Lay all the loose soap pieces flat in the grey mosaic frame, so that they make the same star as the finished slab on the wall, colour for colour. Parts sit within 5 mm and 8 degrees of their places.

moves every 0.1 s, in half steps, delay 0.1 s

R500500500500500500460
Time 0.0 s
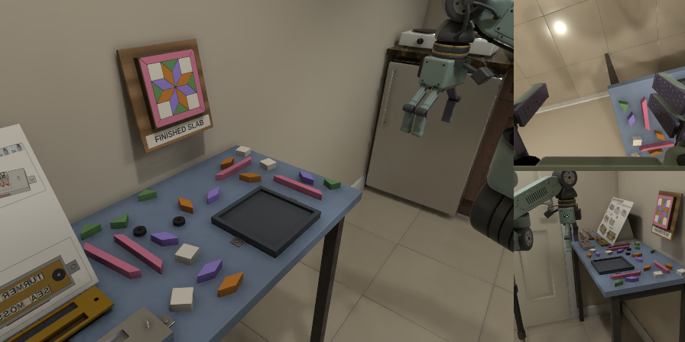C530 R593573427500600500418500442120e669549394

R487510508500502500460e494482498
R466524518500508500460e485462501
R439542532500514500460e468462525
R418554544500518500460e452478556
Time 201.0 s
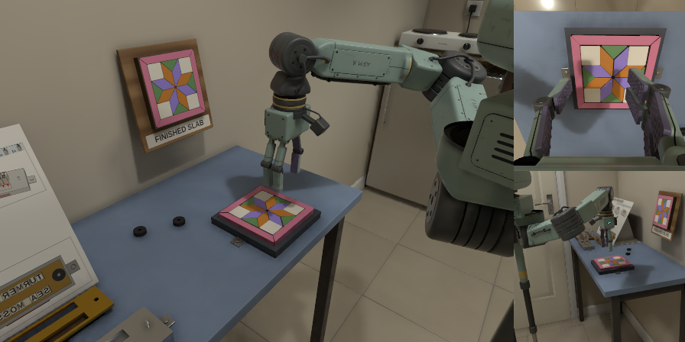C530 R514590410500600501438500422084e600548435

R482462477
R491482490
hold
R500500500
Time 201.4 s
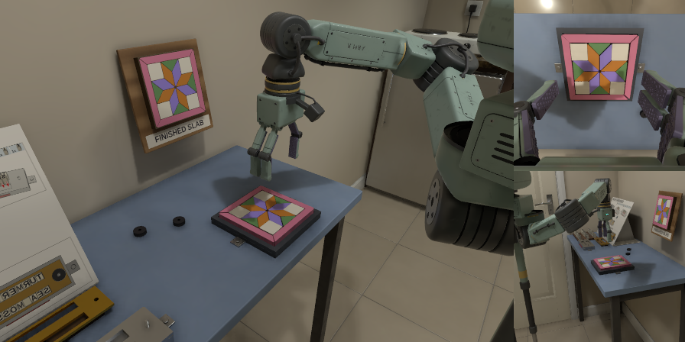C530 R512587408500600500438500422100e596544435

hold
hold
hold
hold
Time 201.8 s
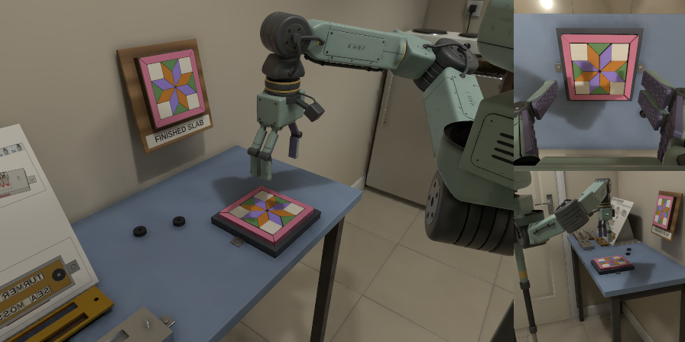C530 R512587408500600500438500422100e597544435

hold
hold
hold
hold
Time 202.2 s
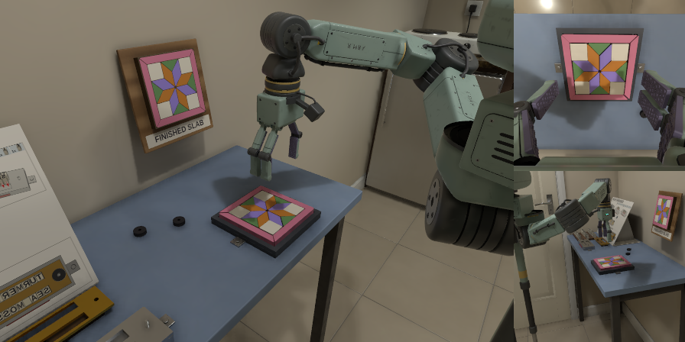C530 R512587408500600500438500422100e597544435

done
